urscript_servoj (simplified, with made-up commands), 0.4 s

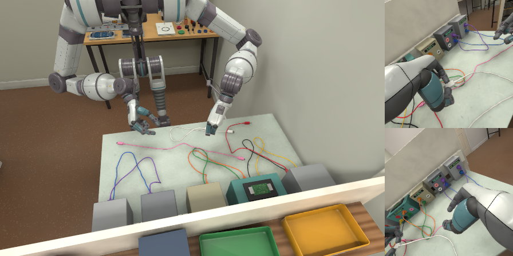R joints 12 31 -45 135 -18 -61 124, 477 27 130, 43 77 -47, 81 -56 -18, 16, tips 21 33 153, 23 83 155, 8 55 93. L joints 17 60 -16 123 60 -59 11, 528 287 114, -8 -12 -99, -89 46 1, 4, tips 23 -40 133, 27 -73 135, 9 -56 79. Torso joints 536. Base. Camera 1180 28 943, -63 17 -76, 21 98 4
right: servoj([0.2055, 0.5482, -0.7886, 2.3613, -0.3115, -1.0644, 2.1577])
right: rq_move(221)
right: set_thumb([0.021, 0.033, 0.153])
right: set_index([0.023, 0.083, 0.155])
right: set_middle([0.008, 0.055, 0.093])
left: servoj([0.2957, 1.0484, -0.2781, 2.1432, 1.0496, -1.0311, 0.1884])
left: rq_move(247)
left: set_thumb([0.023, -0.040, 0.133])
left: set_index([0.027, -0.073, 0.135])
left: set_middle([0.009, -0.056, 0.079])
set_torso([0.536])
set_base([0.000, 0.000, 0.0000])

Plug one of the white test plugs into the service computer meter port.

right: servoj([0.2219, 0.4938, -0.8073, 2.3057, -0.3325, -1.0536, 2.1467])
right: set_thumb([0.021, 0.032, 0.153])
right: set_index([0.022, 0.083, 0.155])
left: servoj([0.3949, 0.9030, -0.4163, 2.1229, 0.9313, -1.0872, 0.1953])
left: rq_move(255)
left: set_thumb([0.025, -0.047, 0.131])
left: set_index([0.028, -0.067, 0.132])
set_base([0.000, 0.000, -0.0002])
